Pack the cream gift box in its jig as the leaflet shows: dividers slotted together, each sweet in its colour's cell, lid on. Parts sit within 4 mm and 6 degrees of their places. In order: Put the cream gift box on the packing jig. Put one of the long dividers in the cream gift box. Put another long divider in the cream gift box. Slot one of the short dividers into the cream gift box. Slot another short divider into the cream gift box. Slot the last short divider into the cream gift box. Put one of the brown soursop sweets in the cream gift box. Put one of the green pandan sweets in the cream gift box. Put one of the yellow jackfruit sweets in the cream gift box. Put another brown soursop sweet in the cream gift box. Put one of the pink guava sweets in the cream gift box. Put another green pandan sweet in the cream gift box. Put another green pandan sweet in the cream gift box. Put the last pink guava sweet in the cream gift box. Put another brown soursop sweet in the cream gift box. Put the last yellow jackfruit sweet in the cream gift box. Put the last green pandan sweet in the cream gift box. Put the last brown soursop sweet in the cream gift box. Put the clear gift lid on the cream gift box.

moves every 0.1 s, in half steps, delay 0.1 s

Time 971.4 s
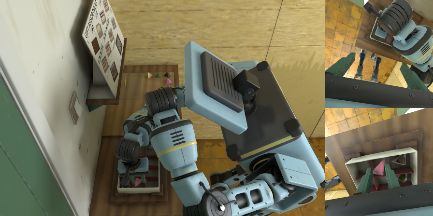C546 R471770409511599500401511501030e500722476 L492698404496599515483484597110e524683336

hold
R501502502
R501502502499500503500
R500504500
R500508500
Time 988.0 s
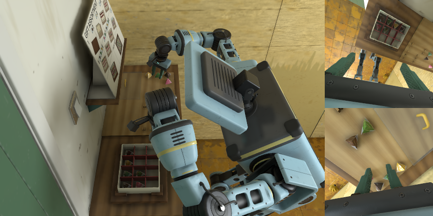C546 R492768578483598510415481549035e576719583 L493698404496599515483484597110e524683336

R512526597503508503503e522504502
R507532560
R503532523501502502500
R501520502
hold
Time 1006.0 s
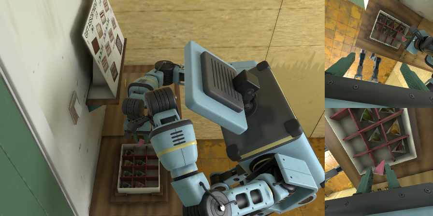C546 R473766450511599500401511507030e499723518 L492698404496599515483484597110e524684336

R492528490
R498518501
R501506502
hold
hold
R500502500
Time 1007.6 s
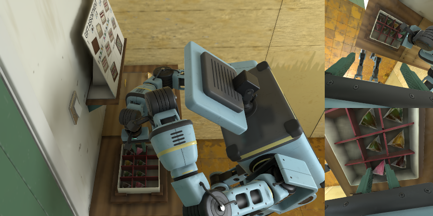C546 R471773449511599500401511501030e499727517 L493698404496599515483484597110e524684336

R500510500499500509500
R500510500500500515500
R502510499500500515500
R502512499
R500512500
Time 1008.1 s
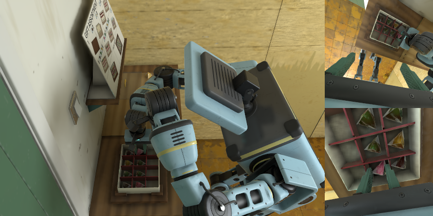C546 R471776449501600500400501501030e499728519 L493698404496599515483484597110e524684336

R499512503
R501510502500500500510
R500506500
R500500500500500500495
R502496499
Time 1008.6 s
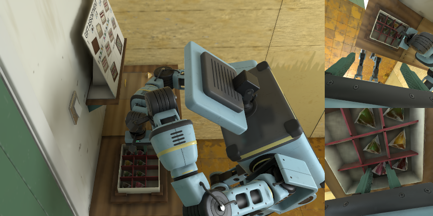C546 R471777449501600500400501501028e500729520 L493698404496599515483484597110e524684336

R502492499500500500495
R504492498
R504496500
R504498500
hold
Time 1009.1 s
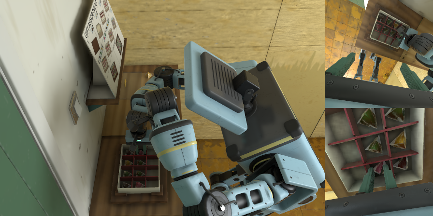C546 R472776449501600500400501501023e500729520 L492698404496599515483484597110e524684336

hold
hold
R500492500
R500478500
R500456500
R500440506501504502500
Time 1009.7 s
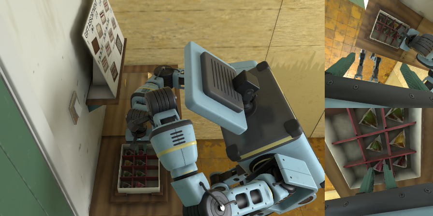C546 R472771449501600500400501501023e499726520 L492698404496599515483484597110e524684336

R507434534501526502500e507462527
R514442566501552502503e518466560
R518466596500566504500
R523496614502572504500
R525508622502578504500
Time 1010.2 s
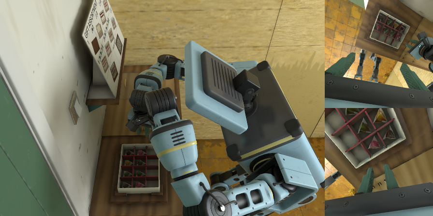C546 R476760468497600501411497545026e506721537 L492698404496599515483484597110e524683336

R525510624503582503500
R526510621503584503500e565500590
R526510619505584502503e569496582
R525508617504586500500e571498572
R526508615504588500500e576502568
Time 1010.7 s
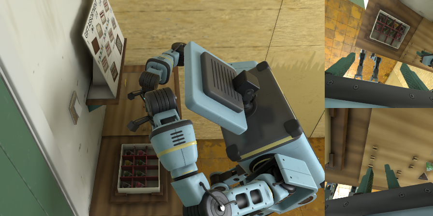C546 R483762501497600507469493595029e524722561 L493698404496599516483484597110e524683336

R526508615506588500500e574498558
R528508614506586500500
R526506610506586500500
R526508610506586498504
R527508612505586496500
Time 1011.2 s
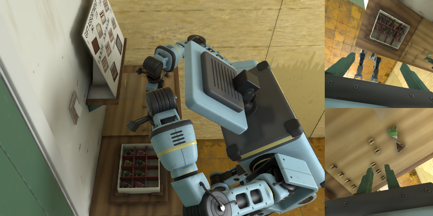C546 R490764531505599511548488587033e544722575 L493698404496599515483484597110e524683336

R527508612505586496500
R528508614505586496500
R528508614502584495500
R527508617502584495500
R527510617502582495504
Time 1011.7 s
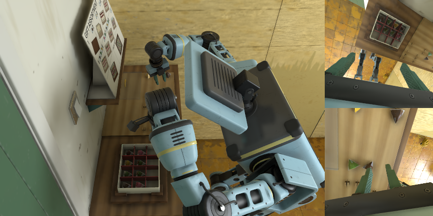C546 R498766562517598505595482525033e561721581 L493698404496599515483484597110e524683336

R527510617502578495500
R528510614500570496500
R523518603500560496500
R517528584500550496500
R508532546499530498500
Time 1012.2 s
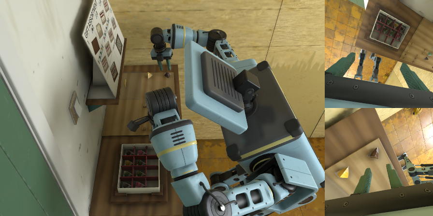C546 R505771591521597493591477464037e568720582 L493698404496599515483484597110e524683336

R502530516
R501518502
R500508500503500501500
hold
hold
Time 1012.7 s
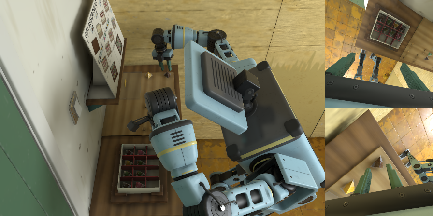C546 R505775593521598492589478459037e569721582 L493698404496599515483484597110e524683336

R499508498
R499518498
R500532500497500499500
R500538500
R500534500500500500500
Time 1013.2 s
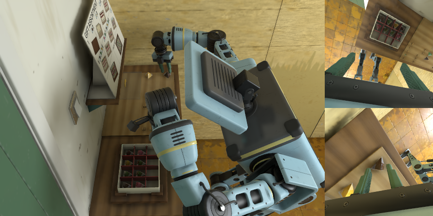C546 R505781593521597491589477460037e568721582 L492698404496599515483484597110e524683336

R500520500
R500508500
hold
hold
R500500500500500500489
hold
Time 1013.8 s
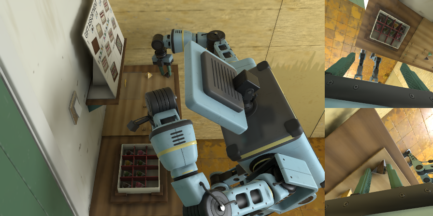C546 R505784593521597492589477460037e568722582 L492698404496599515483484597110e524683336

hold
hold
R500500500500500500495
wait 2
R500488500
R500470500
R500442500
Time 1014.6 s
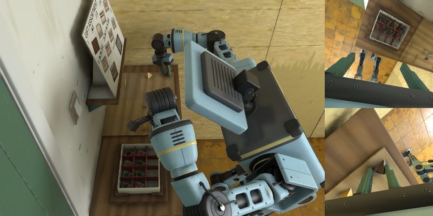C546 R505781593521597491589477460030e568721582 L492698404496599515483484597110e524683336

R500422494500498500500
R497418467501480502500
R494430433501458502500
R490458402501446502500
R487486384501442502500
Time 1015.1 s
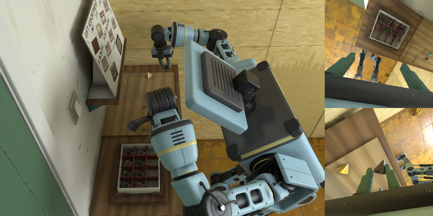C546 R504763580520598498597480484030e568720582 L493698404496599515483484597110e524683336

R486500376499438503500
R487500374497436503500
R485500374497432503500
R485500374497430503500e437508485
R484500372497428503500
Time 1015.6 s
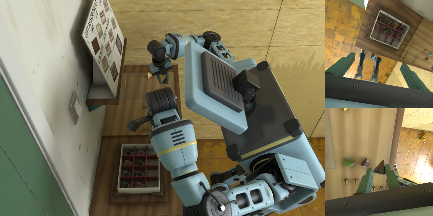C546 R500763547515598508589483543030e556722580 L493698404496599515483484597110e524683336

R482498373497428503500
R484500372495426504500
R485500374495424504500e415510457
R484500372494424502500e411494448
R484498372494424500500e413474441
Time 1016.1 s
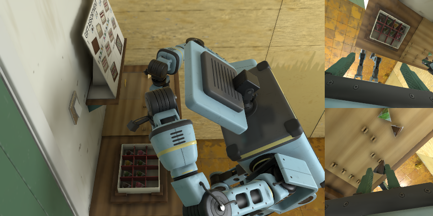C546 R495763512504599512540487591030e533724569 L493698404496599515483484597110e524683336

R484498372496422500500e413474430
R484498372494422500500e418472423
R484500372494424500500e424476417
R486498372494424500500
R486500372495424498500
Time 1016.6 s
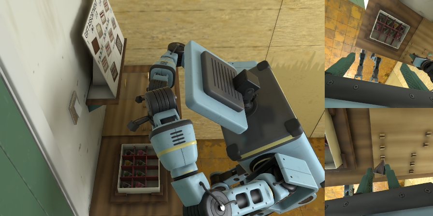C546 R491762477497600508469492595030e512718547 L493698404496599515483484597110e524683336

R486500372495426498500
R486498372495428498500e450500395
R486498372495430498500e459492391
R488498371497432497500
R487498374497436499500
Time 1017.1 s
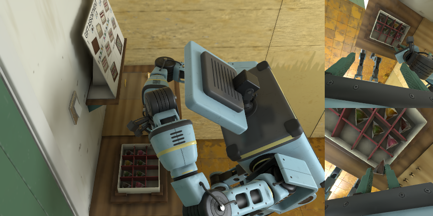C546 R487762443498600502416497555030e499717517 L492698404496599515483484597110e524683336

R487500374497438499500
R487500374497442497500
R489510384498448496500
R490524402499456498500e510504405
R492534443498474501500
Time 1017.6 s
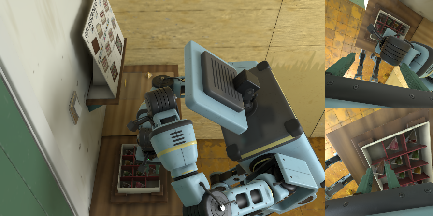C546 R485764411501600501400501506030e498718485 L492698404496599515483484597110e524683336

R494532481498490501500
R496522502
R498508501500500500500
hold
R500500500
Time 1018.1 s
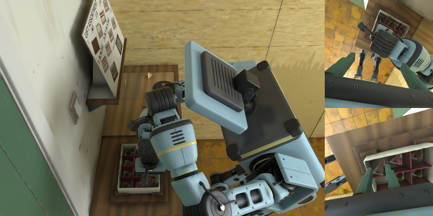C546 R484769408500600500400500501030e499721483 L492698404496599515483484597110e524683336

hold
R499504503
R500508500
R502512499
R504510500
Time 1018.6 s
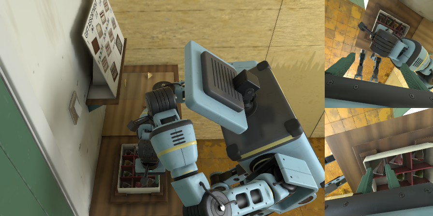C546 R484770408500600500400500501030e499721483 L492698404496599515483484597110e524683336

R504510500
R502510499
R500512500
R498512501
R498512501
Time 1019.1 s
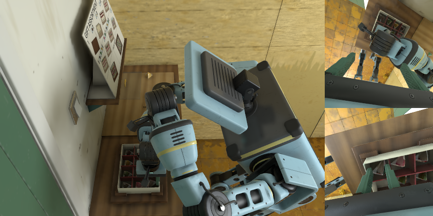C546 R485773408500600500400500501030e499723483 L492698404496599515483484597110e524683336

R500512500
R500512500
R498510501
R498510501
R500510500498500501510
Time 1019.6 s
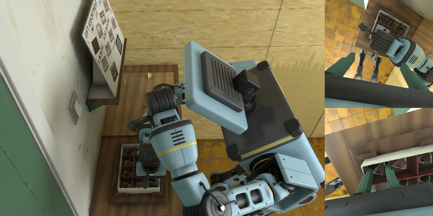C546 R484777408500600500400500501030e499725483 L492698404496599515483484597110e524683336

hold
R500500500500500500494
R500494500
R502490499500500500494
R504492498
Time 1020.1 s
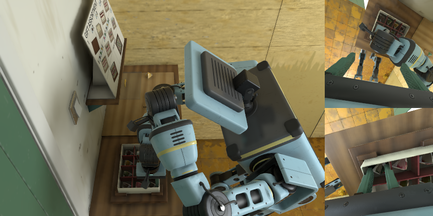C546 R484776408500600500400500501023e499725483 L492698404496599515483484597110e524683336

R504498500
hold
hold
R500490500
R500476500
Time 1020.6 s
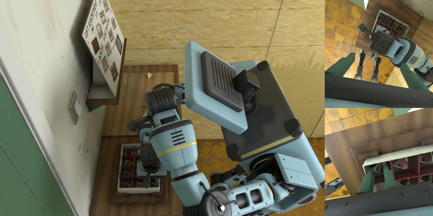C546 R485775408500600500400500501023e499724484 L492698404496599515483484597110e524683336

R500456500
R500442506500502500500e498462501
R499434535501522502500
R499450550501532502500
R499476533
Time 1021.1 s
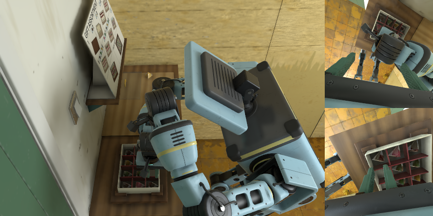C546 R485761414499600500401499514023e498717489 L493698404496599515483484597110e524683336

hold
hold
hold
hold
R501500517500508500500 L497498488500498500500
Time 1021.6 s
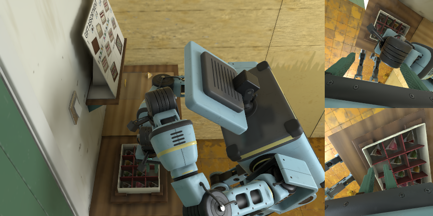C546 R485760415499600500401499516023e498716490 L493698404496599515483484597110e524683336

R498502538500516500500 L493496473500494500500
R496504569501530502500 L486490450500486500500
R497506597501544502503 L479486429500478500500
R499506617502558504500e507502612 L476484410500472500500
R500506626502566504500e517498621 L473482403500470500500
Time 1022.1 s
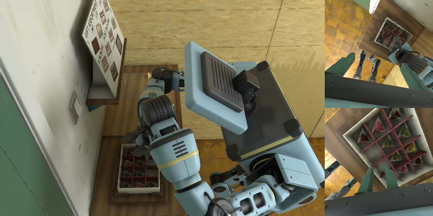C546 R484762436497600501412497547026e498718510 L488695388494599515468484593110e528685328

R502506629503570501500 L474484407500472500500e534494462
R502506631503572501500 L476486417500476500500e535488468
R505506632505576502500 L484488440500484500500e527488480
R505506632504578500503 L491492463498490501500e517492489
R506506630504580500500 L496498484
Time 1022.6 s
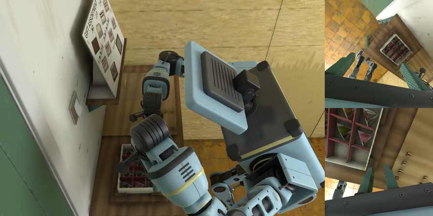C546 R485763471497600506462493592029e508718541 L483692369491599514451484586110e535683321

R506506630504582500500
R508508629506584500500
R506506630506584498500
R506506630506584498500
R505506628506586498503e575498562
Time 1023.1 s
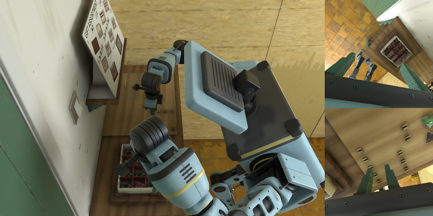C546 R487765506504599510539489592029e527720564 L483692369491599513451484586110e536683321

R505506628506586498500e578498557
R503506627503584497500e570500544
R500506626503582497500e562502535
R496506625503582497500e555500527
R493506624502578495500
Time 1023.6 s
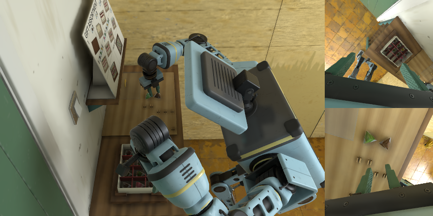C546 R487766540514599506592484536032e545720575 L483692369491599513451484586110e536683321

R488506624502576495504
R484506624502576495500
R480506623500572496500
R474506621501568497500
R471508618501564497500
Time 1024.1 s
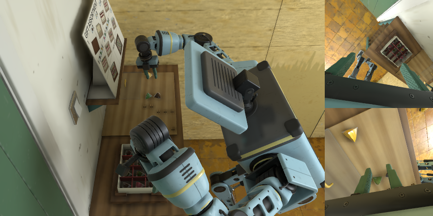C546 R483768574520598494593479469036e549721577 L483692369491599513451484586110e536683321

R470512605499554498500e463494483
R472520589499544498500
R480526560502530499500
R489534526502514499500
R494526507
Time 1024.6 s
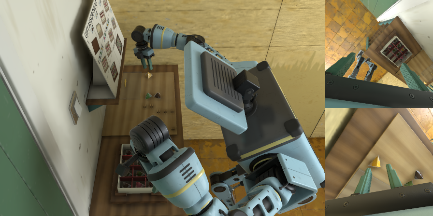C546 R478774594518597486575477438036e539722572 L483692369491599513451484586110e536683321

R498510501501500502500
hold
hold
hold
hold
R499510498
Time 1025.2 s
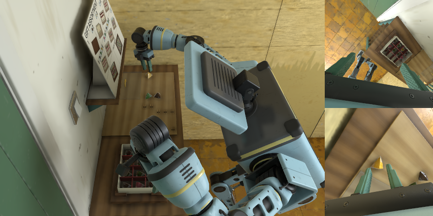C546 R478775594518597487575478438036e539722572 L483692369491599513451484586110e535683321

R497520499500502500500
R497532499
R499540498500502500500
R499534498
R500520500
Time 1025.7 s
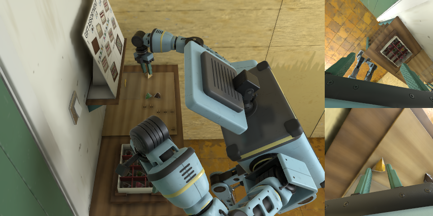C546 R478783594518597486574478437036e539725572 L483692369491599513451484586110e535683321

R500508500
R500504500
hold
R500502500500500500490
L500500500
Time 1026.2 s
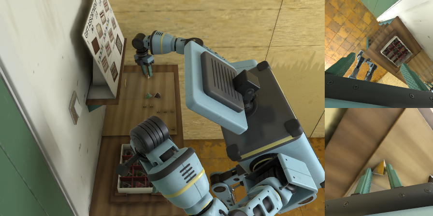C546 R478784594517598487574478436031e539725572 L483692369491599513451484586110e536683321

hold
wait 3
R500488500
R500472500
R500444500
R502420495500496500500
